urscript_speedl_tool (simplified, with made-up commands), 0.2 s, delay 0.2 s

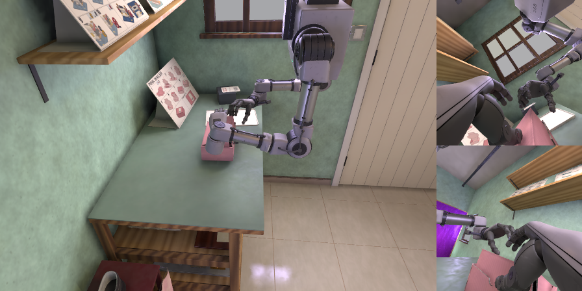R 78 711 1229, -35 52 -78, -61 -76 -23, 59, tips 14 10 124, 24 83 125, 5 83 125, -14 83 122, -36 83 109. L 6 689 1154, 14 59 80, 0 80 -59, 56, tips 14 -13 124, 24 -84 126, 5 -84 125, -14 -84 122, -36 -84 110. Base. Camera 1653, -2 58 81, 100 4 0

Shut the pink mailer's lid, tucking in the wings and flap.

right: speedl(in_tool([0.002, 0.002, -0.013, 0.00, 0.00, 0.00]), a=5)
right: rq_move(101)
right: set_thumb([0.000, 0.000, 0.000])
right: set_index([0.000, 0.000, 0.000])
right: set_middle([0.000, 0.000, 0.000])
right: set_ring([0.000, 0.000, 0.000])
right: set_little([0.000, 0.000, 0.000])
left: speedl(in_tool([0.013, 0.061, 0.047, 0.00, 0.00, 0.00]), a=5)
left: rq_move(91)
left: set_thumb([0.000, 0.000, 0.000])
left: set_index([0.000, 0.000, 0.000])
left: set_middle([0.000, 0.000, 0.000])
left: set_ring([0.000, 0.000, 0.000])
left: set_little([0.000, 0.000, 0.000])
set_base([0.000, 0.000, 0.00])
